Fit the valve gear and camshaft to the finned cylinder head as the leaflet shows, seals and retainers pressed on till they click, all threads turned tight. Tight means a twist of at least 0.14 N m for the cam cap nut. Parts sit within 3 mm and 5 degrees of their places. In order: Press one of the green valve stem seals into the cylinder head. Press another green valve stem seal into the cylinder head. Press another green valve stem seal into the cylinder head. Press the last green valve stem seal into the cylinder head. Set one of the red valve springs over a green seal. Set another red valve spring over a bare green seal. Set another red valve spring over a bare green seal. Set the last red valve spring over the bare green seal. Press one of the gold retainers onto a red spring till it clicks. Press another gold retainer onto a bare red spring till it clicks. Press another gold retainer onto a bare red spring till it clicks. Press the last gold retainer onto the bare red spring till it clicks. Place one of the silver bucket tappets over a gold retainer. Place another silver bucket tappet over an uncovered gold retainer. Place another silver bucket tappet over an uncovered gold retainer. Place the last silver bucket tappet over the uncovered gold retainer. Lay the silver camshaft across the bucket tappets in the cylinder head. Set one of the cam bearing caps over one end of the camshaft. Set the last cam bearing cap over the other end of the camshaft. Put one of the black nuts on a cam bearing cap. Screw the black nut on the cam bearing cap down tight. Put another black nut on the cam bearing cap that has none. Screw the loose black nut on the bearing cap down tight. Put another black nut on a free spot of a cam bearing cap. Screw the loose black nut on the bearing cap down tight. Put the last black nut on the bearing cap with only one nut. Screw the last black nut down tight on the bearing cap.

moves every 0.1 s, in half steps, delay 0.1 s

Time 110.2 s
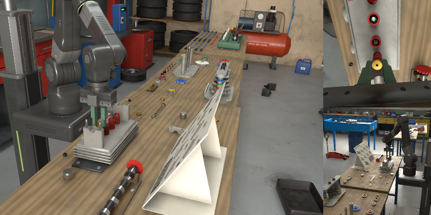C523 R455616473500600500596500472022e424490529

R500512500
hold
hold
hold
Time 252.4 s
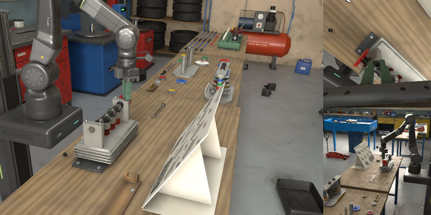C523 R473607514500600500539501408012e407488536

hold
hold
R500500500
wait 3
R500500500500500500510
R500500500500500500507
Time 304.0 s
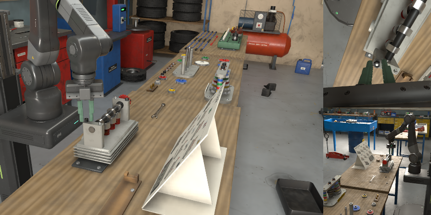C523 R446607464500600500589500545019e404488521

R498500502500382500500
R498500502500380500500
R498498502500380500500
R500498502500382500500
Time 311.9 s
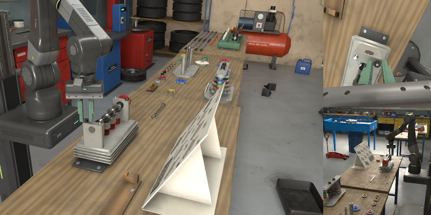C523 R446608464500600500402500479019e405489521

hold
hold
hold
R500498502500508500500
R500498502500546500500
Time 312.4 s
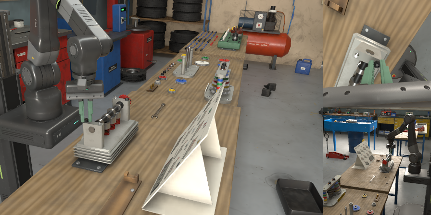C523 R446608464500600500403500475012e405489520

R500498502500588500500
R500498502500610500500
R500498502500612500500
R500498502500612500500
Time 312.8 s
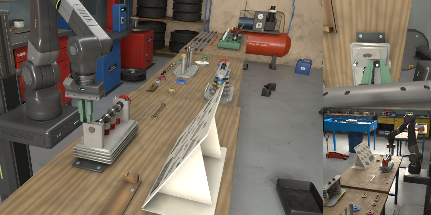C523 R446608464500600500404499528012e405489520

R500498502500614500500
R500498502500614500500
R500498502500614500500
R500498502500614500500
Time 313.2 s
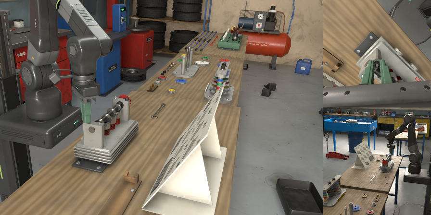C523 R446608464500600500456499590012e405489520

R500498502500614500500
R500498502500612500500
R500498502500612500500
R500498502500614500500
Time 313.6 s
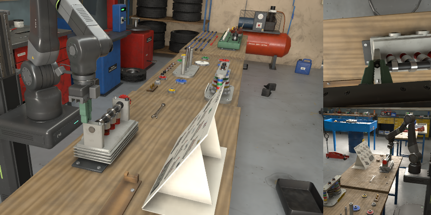C523 R446608464500600500546500589012e405489520

R500498502500614500500
R500498502500614500500
R500500502500614500500
R500500502500614500500
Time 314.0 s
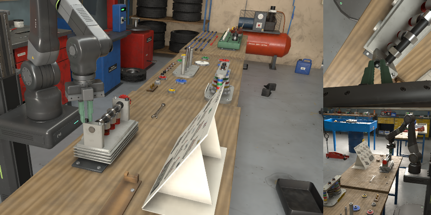C523 R446608464500600500593500536012e404489520

R500500502500612500500
R500500502500612500500
R500500502500610500500
R500498502500590500500
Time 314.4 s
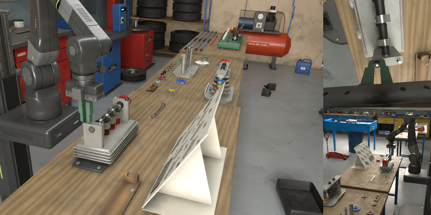C523 R446608464500600500589500455012e405489520

R500498502500568500500
R500498502500556500500
R500498502500556500500
R500498502500556500500
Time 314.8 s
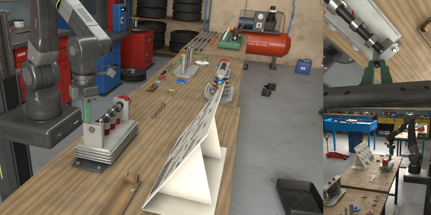C523 R446608464500600500548500413012e405489520

R500498502500552500500
R498498502500534500500
hold
hold
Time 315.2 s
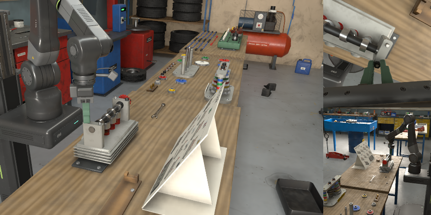C523 R446608464500600500522500402014e405489520

R498500502500502500513
hold
hold
hold
hold
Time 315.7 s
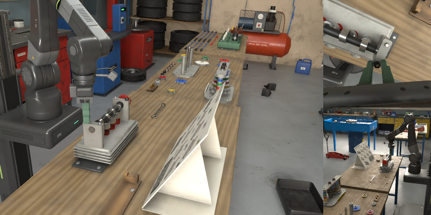C523 R446608464500600500520500402027e405489520

hold
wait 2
R500478502
R500460506500496500506
R503458522500480500500
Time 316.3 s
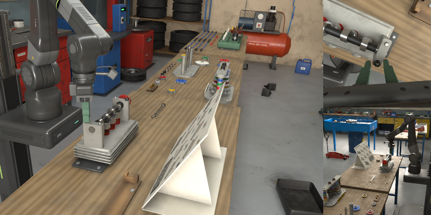C523 R446605464500600500520500402027e404488521

R507470540500462500500
R512484554500448500500
R514494562500438500500
R514498566500436500500
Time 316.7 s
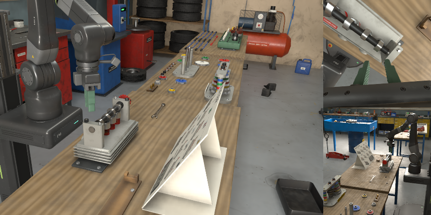C523 R448600473500600500549500413033e398487527

R514498568500436500500
R514498566500436500500
R514498566502436500500
R514498564502436500500
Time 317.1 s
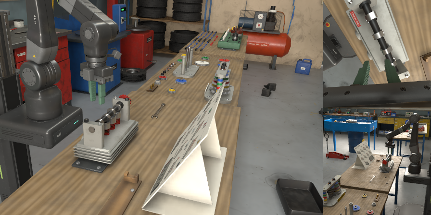C523 R452600489500600500587500450033e393486534

R514496562502436500500
R512498560500436500500
R512500558500436500500
R512500556502436500500
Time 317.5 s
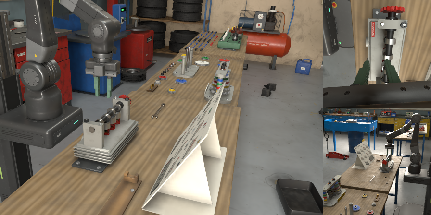C523 R454599500500600499599500490033e390485536

R512500556502436500500
R514500564502436500500
R516500574502436500500
R516500576500436500500
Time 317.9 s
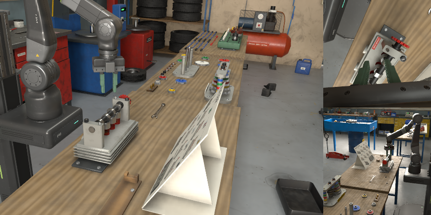C523 R457600513500600500593501537033e388485537

R516502576500436498500
R516506572502436498500
R514512568502436500500
R514520566502436500500
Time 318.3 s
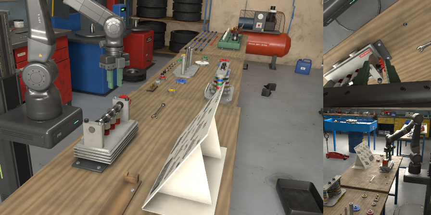C523 R461600529500600500566500575033e388485538

R514528566502436500500
R514536564500436500500
R514542564500436500500
R514550564502436500500
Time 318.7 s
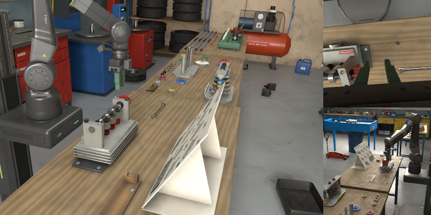C523 R464607543500600499523501597033e394486541

R514556564502436500500
R514560564500438500500
R514560562500440500500
R512560552502448500500
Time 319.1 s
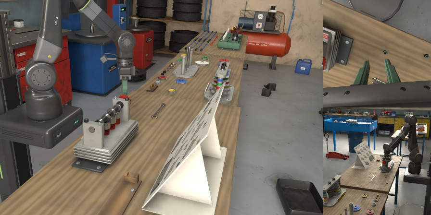C523 R467619556500600499477501597033e407488548

R509556538502460500500
R505550520502480500500
R500540506
R498524498500500498500
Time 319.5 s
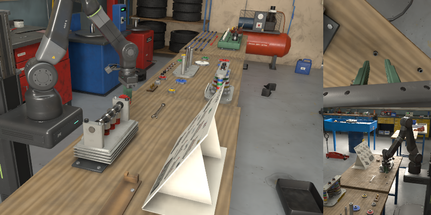C523 R469632563500600500455500589033e422494557

R498508498
hold
hold
hold
hold
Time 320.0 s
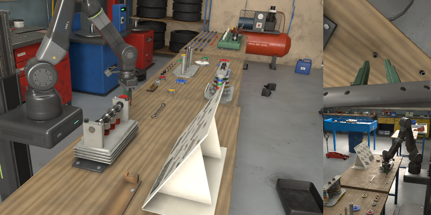C523 R469633563500600500455500589033e422494558

R498498498
R498498496
hold
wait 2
R498508498500510500500
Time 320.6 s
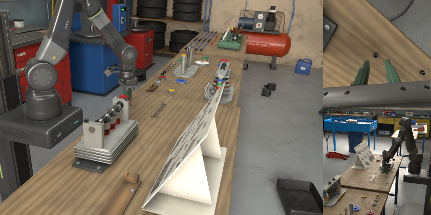C523 R468633563500600500455500589033e422494558

R498516496500520500500
R498522494500528502500
R498524494502530500500
R498526496502530500500
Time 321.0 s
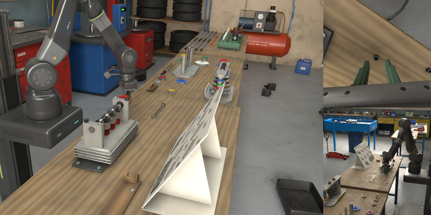C523 R468637562500600500469500595033e425496559

R496526496500528500500
R498528496
R500528498500506500500
R498518498
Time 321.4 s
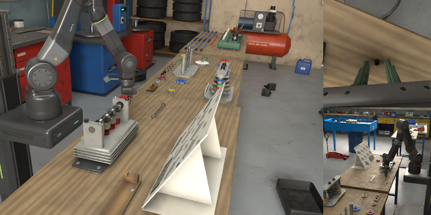C523 R468643562500600500484500599033e430499561

hold
hold
R500498500500500500468
hold
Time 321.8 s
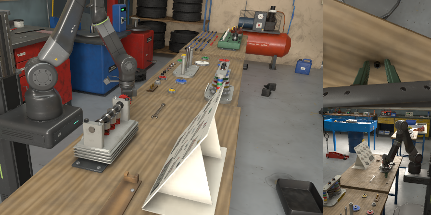C523 R468644562500600500485500599033e433500562

hold
hold
hold
hold
hold
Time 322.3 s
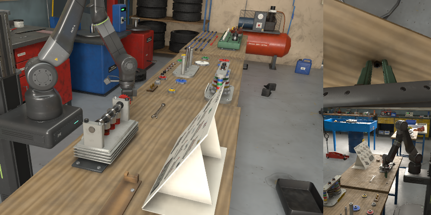C523 R468644562499600500485500599013e433500562

hold
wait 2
R498478498
R498456496500496498500
R496438488500486498500
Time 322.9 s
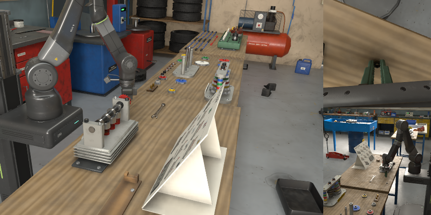C523 R468641562500600500484500599012e431499561

R495432476500472500500
R495434464500456500500
R493442456500442500500
R493446450500434500500
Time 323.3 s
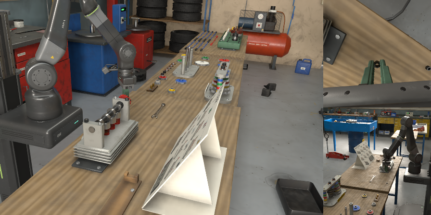C523 R467628556500600500460500592012e418492553

R493448450498432500500
R493448450498432500500
R493448450498434500500
R493452452500434502500
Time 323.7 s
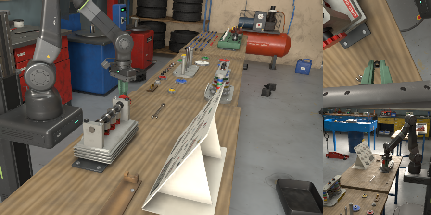C523 R466616546500600500421500562012e407488545

R493456454498432502500
R495460456498432500500
R495460458500434500500
R493460452500434500500
